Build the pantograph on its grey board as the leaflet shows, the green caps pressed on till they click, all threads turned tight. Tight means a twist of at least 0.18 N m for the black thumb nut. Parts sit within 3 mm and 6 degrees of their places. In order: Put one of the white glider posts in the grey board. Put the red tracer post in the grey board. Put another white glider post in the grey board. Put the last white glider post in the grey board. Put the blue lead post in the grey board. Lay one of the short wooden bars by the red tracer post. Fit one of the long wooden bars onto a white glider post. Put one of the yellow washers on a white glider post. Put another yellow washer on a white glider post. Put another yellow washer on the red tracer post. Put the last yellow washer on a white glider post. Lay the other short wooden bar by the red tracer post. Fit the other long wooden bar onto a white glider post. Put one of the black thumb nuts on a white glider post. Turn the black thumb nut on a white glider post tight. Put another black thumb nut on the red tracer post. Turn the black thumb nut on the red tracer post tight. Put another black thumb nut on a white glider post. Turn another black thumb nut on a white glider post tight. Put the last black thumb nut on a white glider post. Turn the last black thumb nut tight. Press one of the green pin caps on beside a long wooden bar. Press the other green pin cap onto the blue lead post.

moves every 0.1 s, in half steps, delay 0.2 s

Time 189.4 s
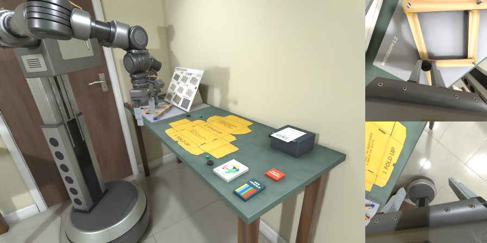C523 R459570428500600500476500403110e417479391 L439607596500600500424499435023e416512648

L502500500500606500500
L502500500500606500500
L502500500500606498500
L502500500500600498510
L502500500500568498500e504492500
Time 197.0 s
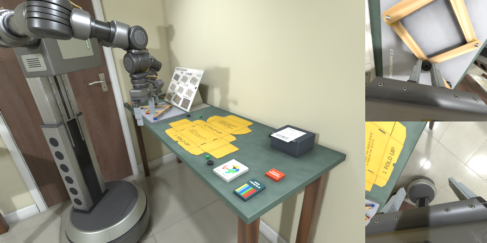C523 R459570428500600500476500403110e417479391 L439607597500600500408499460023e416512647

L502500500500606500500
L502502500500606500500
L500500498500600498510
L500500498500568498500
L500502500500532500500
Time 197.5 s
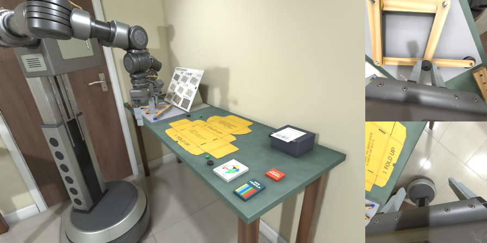C523 R459570428500600500476500403110e417479391 L439607597499600500414500551026e417511647

L500500500500510500500
L500500500
hold
hold
hold
hold
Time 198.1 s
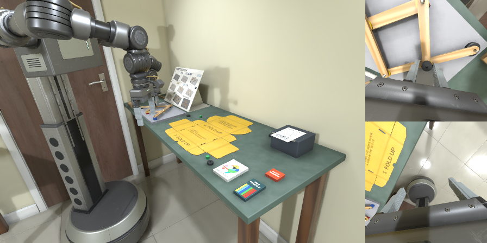C523 R459570428500600500476500403110e417479391 L439607596500600500422500563033e417511647

L500500500500456500500e504496500
L500498500500414500500
L500498500500396500500
L500500500500394500500
L498500500500394500500
L498500500500394500500
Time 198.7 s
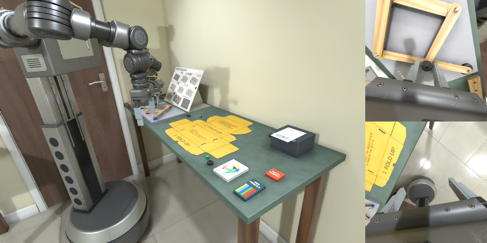C523 R459570428500600500476500403110e417479391 L439607596500600500400500499033e417511647

L500500500500394500500
L500500500500392500500
L500500500500394500500
L500500500500394500500
L500500500500392500500
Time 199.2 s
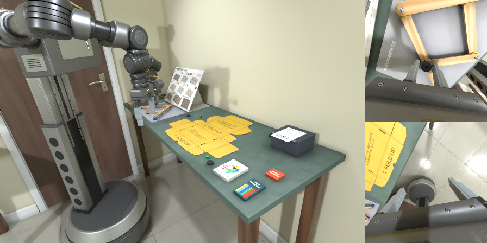C523 R459570428500600500476500403110e417479391 L439607597500600500445500417033e416513647

L500500500500392500500
L500500498500392500500
L500500498500394500500
L498500500500394500500
L500500500500394500500e502498500
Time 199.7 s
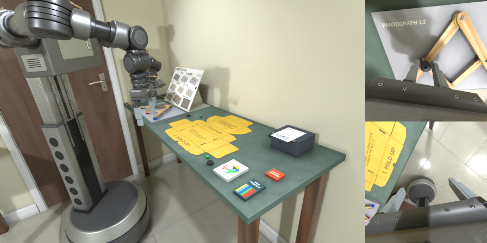C523 R459570428500600500476500403110e416479391 L439607596500600500538500408033e415514647

L500500500500394500500
L500498500500394500500
L498500500500392500500
L500500500500392500500
L500500500500392500500
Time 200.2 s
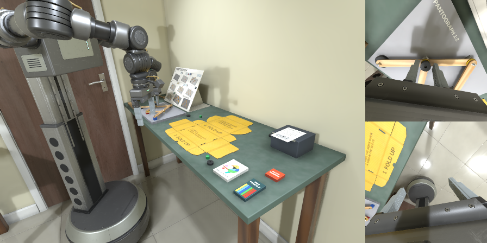C523 R459570428500600500476500403110e417479391 L439607596501600500598499479033e415514647

L500500500500394500500
L500500500500394500500
L500498500500394500500
L500500500500392500500
L500500500500394500500
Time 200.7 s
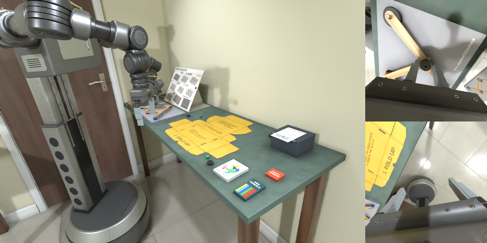C523 R459570428500600500476500403110e417479391 L439607596500600500572499569033e414516647

L500500500500394500500
L498500500500400500467
L498500500500432500500
L500500500498468500500
hold
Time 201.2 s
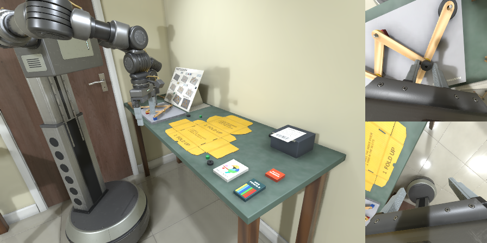C523 R459570428500600500476500403110e417479391 L439607597500600501494499600025e413518647

L500498498500498500500
hold
L500500498
hold
hold
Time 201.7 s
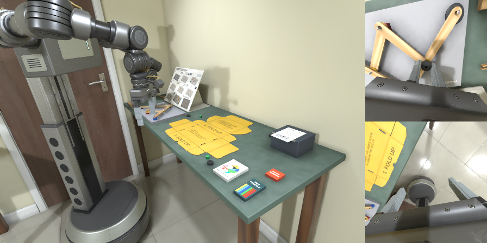C523 R459570428500600500476500403110e417479391 L439607597500600501489499599025e413518647

L500500498500546500500
L500500498500592500500
L500500500500612500500
L500500500498612500500e506488500
L500500500500610500500
L500500500500610500500
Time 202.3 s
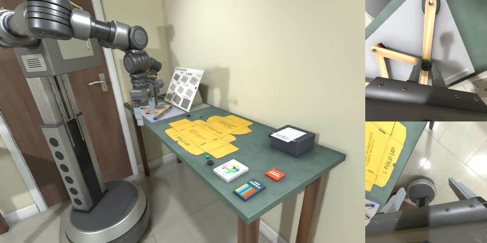C523 R459570428500600500476500403110e417479391 L439607597500600501550499586025e414516647

L500500500500614500500
L502500500500612500500
L502500500500612500500
L502500500500612500500
L502500500500612498500
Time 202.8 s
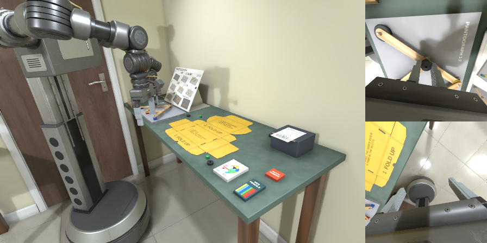C523 R459570428500600500476500403110e417479391 L439607596500600500600500502025e415515647

L502500500500612498500
L502500500500612498500
L504500500500608498500
L504500500500582500500
L504500500500554500500
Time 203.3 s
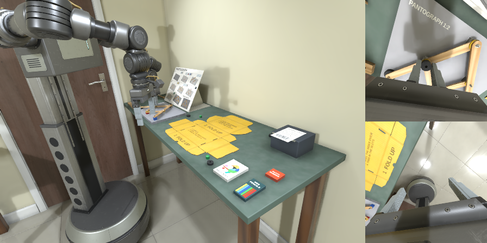C523 R459570428500600500476500403110e417479391 L438607596500600500554500416025e415514647

L502500500500540498500
L502500500500536498500
L502500500500536500500
L502500500500538500500
L502500498500546498500
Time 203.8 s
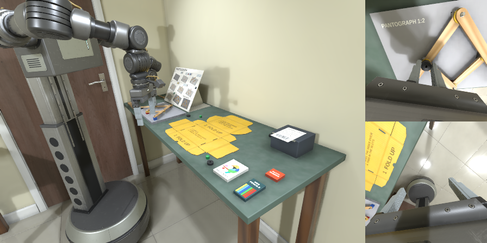C523 R459570428500600500476500403110e417479391 L438607597500600500509500400025e415514647

L502500498500556498500
L502500498500558500500
L502500498500556500500
L502500498500544498500
L500500500500498500500
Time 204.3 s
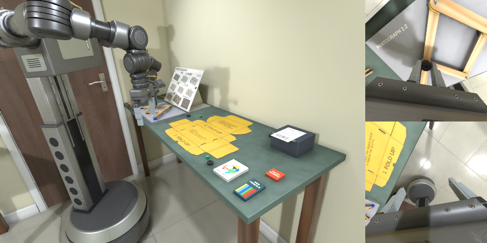C523 R459570428500600500476500403110e417479391 L439607597499600500464499407025e416513647

hold
hold
hold
hold
L500500498500524500500
L500500498500550500500
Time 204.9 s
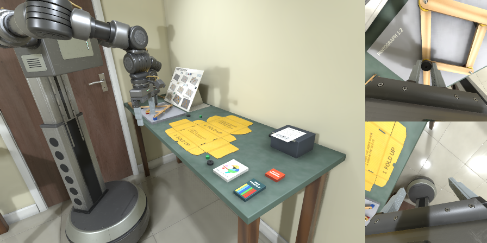C523 R459570428500600500476500403110e416479391 L438607597500600500460499408025e415513647

L500500498500560500500
L500500498500558500500
L500500498500538500500
hold
hold
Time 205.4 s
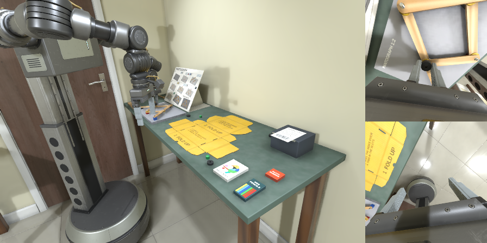C523 R459570428500600500476500403110e417479391 L439607597499600500426499433025e416513647

hold
L500500498500500500511
hold
hold
hold
L500488502
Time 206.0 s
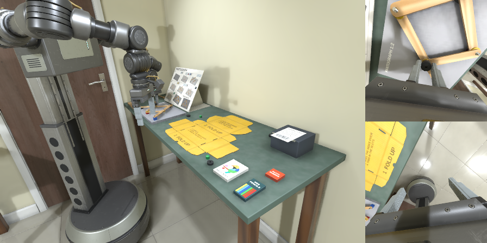C523 R459570428500600500476500403110e416479391 L439607596499600500424499435036e416513647

L498464502
L508452494500492500504
L523456479500476500500e527484491
L540472464500458500500e548490473
L559490451500442500500e565494456
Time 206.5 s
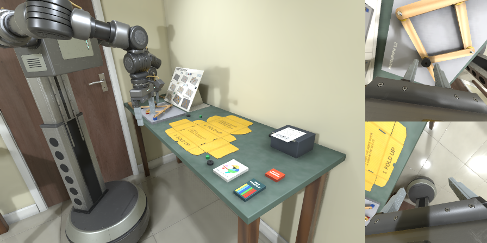C523 R459570428500600500476500403110e417479391 L440600596499600500427499432040e419510647

L569504442500430500500e573496442
L574506438500426500500e576492436
L570506440500428500500e572488434
L570504440500426500500e564492432
L572504440500426500500e554502431
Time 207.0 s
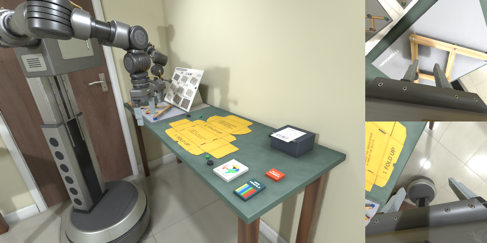C523 R459570428500600500476500403110e417479391 L456599582500600499476499403040e437508633

L572506440500426500500e552500427
L572508440500426500500e548502425
L572504440502428500500
L570506440500426500500e539506420
L570506440500426498500e535500420
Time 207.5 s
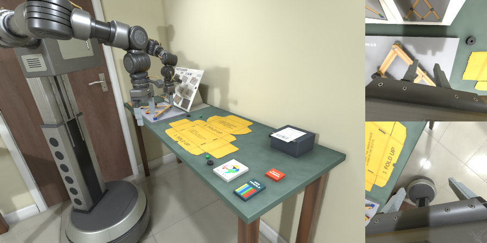C523 R459570428500600500476500403110e417479391 L475600566499600499542500409040e450508613

L569504442502428498500e529504415
L567504442500432500500e525508411
L557504451500442500500
L544504464502456498500
L529502478502470498500
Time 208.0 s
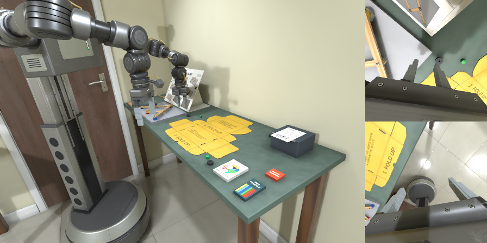C523 R459570428500600500476500403110e417479391 L493602550499600499589500454040e458509590

L517500487500482498500
L508500494500490500500
hold
hold
hold
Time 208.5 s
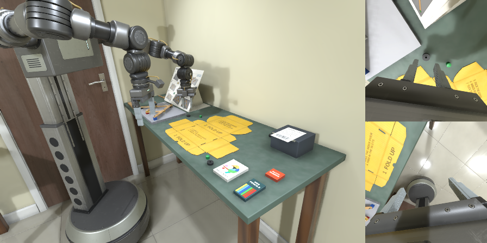C523 R459570428500600500476500403110e417479391 L499602546499600500596501473040e459510583

L500520500500500498500
L498542502
L498554502
L500552500
L500546498
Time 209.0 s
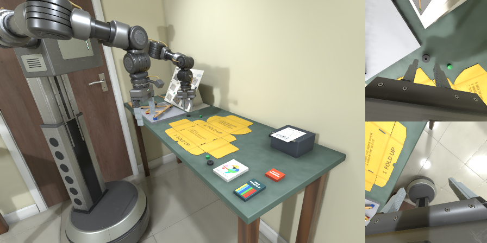C523 R459570428500600500476500403110e417479391 L499608546500600500596500473040e458514581

L500534498
L500516500
hold
hold
L500500500498500500460
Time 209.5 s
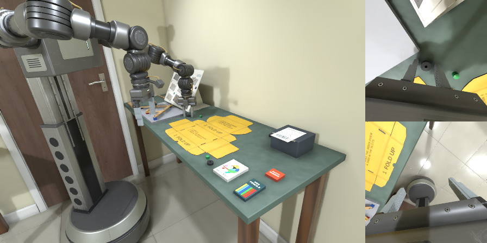C523 R459570428500600500476500403110e417479391 L499617546500600500596500473040e456518576

hold
hold
hold
hold
hold
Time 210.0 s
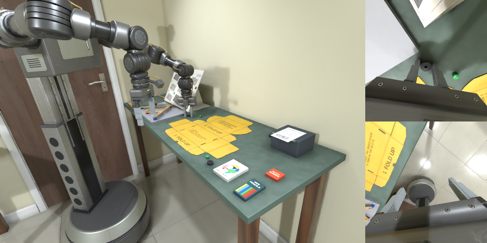C523 R459570428500600500476500403110e417479391 L499617546500600499596500473024e456518577

hold
hold
L500476500
L498452500
L492424504
L480416507500498500500
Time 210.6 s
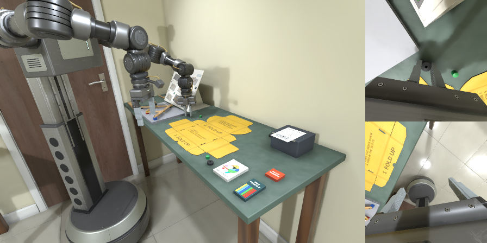C523 R459570428500600500476500403110e417479391 L499612546501600500596499473023e457515580

L465430514500480500500e504460562
L445460519500460502500e499468560
L423486524500444502500e492476566
L406500531500436502500e486482569
L394508534500432502500e480492567
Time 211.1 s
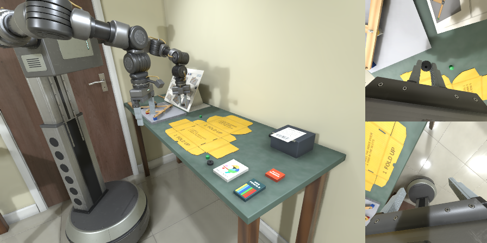C523 R459570428500600500476500403110e417479391 L488598549501600500600499498023e457507597

L390508536500430502500e472508565
L388510536500428502500e471510560
L392508534500430500500e473506553
L390508534500430502500e471510548
L392508534500430502500e469516544
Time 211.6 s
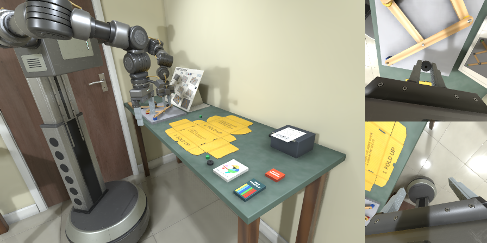C523 R459570428500600500476500403110e417479391 L460600559501600500582499558023e451507613

L398508534500432502500e470518540
L408508531500438500500e472518532
L427506524500452500500
L447504515500466500500
L467502510500478502500
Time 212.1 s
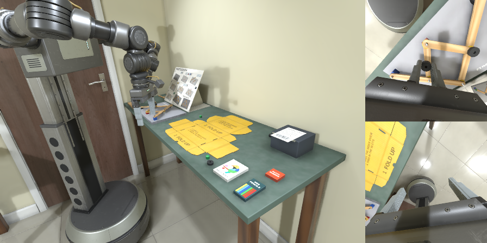C523 R459570428500600500476500403110e417479391 L435602567501600500538499592023e443511623

L482502505500488502500
L492502504
L498500502500498500500
hold
hold
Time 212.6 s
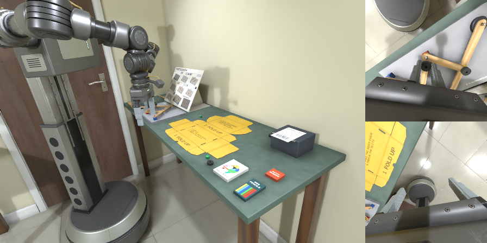C523 R459570428500600500476500403110e417479391 L430602568500600500528500596023e441512624

L498500498
L496502500
L492506502
L492506502
L492506502
L492504502
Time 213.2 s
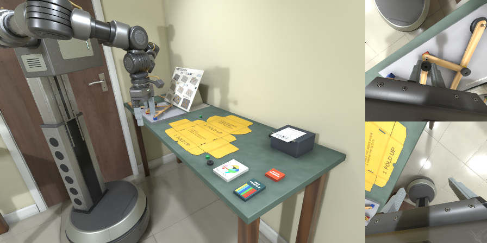C523 R459570428500600500476500403110e417479391 L429603568500600500527500596023e441513624

L492506502
L496508500
L498510500
L500510500
L500510500500508500500
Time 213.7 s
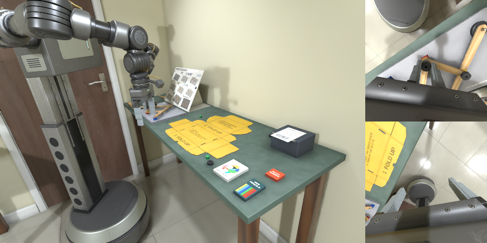C523 R459570428500600500476500403110e417479391 L427605569500600500527500596023e440515624

L500506500500544500500
L500500500500584500500
L500500500498606500500
L500500498498610500500e504492500
L500500498500610500500
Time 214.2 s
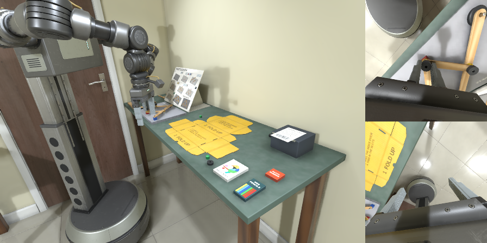C523 R459570428500600500476500403110e417479391 L427606569500600500564500577023e439515625

L500500498500610500500
L500500498500610500500
L498500498500610500500
L498500498498610500500e502494500
L500500500498610500500
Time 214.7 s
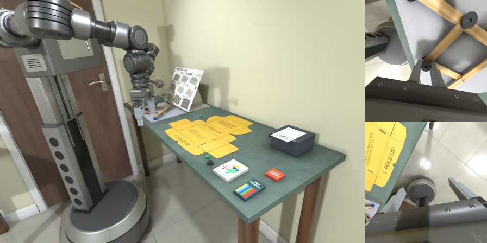C523 R459570428500600500476500403110e417479391 L427606569500600500599500488023e441514624

L500500500498608500500
L500500500500610500500
L500500498500610500500e506494494
L500500498500610500500
L500500498498612498500
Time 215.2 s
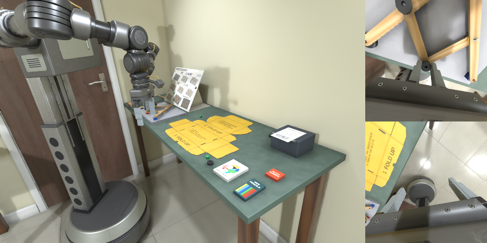C523 R459570428500600500476500403110e416479391 L427606569500600500543500410023e441513624

L500500498498610498500
L500500498498610500500e504494496
L500500498500612500500
L500500498500612500500
L500500498498610500500
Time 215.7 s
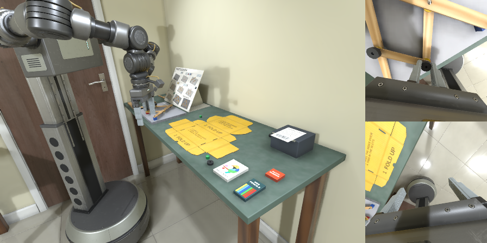C523 R459570429500600500476500403110e417479391 L427606569500600500447500415023e443512623

L500500498498610500500
L500500498498610500500e504494496
L500500498500610500500
L500500498500608500500
L500500498500608500500
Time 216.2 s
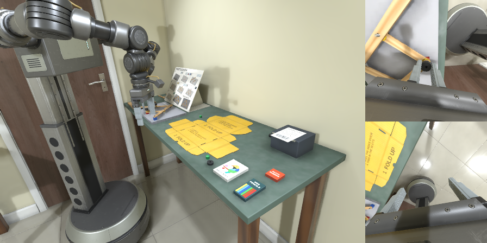C523 R459570429500600500476500403110e416479391 L427606569500600500400500500023e444511622

L500500498498610500500
L500500500498610500500e502492498
L500500500500604500510
L500500498500570500500
L500500498500534500500
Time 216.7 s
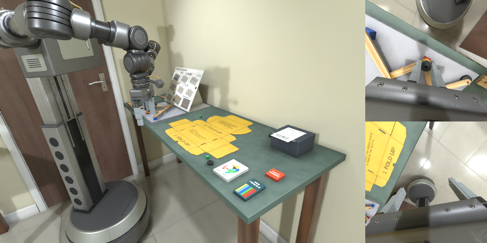C523 R459570428500600500476500403110e417479391 L427606569500600500446500584023e445509621

hold
L498500502
hold
hold
hold
